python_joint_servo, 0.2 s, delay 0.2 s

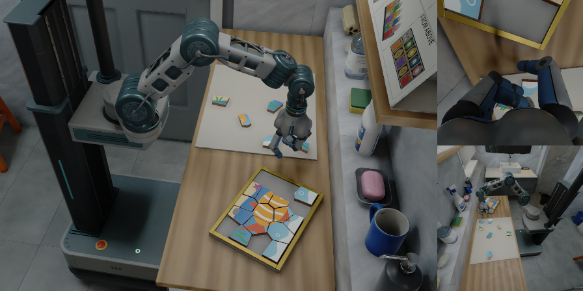R joints 53 -60 35 84 0 61 -123, 603 -83 70, 0 0 -100, -64 77 0, 0, tips 0 22 127, 32 0 158, 0 -18 94, -33 0 158. Torso joints 514. Base. Camera 536 -1071 1047, -11 70 -71, 99 17 2
arm.servo_j([0.931, -1.043, 0.609, 1.472, -0.003, 1.061, -2.147])
arm.gripper.move(0.000)
arm.move_thumb(0.000, 0.022, 0.127)
arm.move_index(0.032, 0.000, 0.158)
arm.move_middle(0.000, -0.018, 0.094)
arm.move_ring(-0.033, 0.000, 0.158)
torso.move(0.514)
base.move(0.000, 0.000, 0.000)

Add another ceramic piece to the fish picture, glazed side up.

arm.servo_j([0.790, -1.020, 0.742, 1.281, 0.002, 1.118, -2.440])
arm.move_thumb(0.000, 0.028, 0.121)
arm.move_index(0.033, 0.000, 0.158)
arm.move_middle(0.000, -0.023, 0.093)
arm.move_ring(-0.034, 0.000, 0.158)
torso.move(0.513)
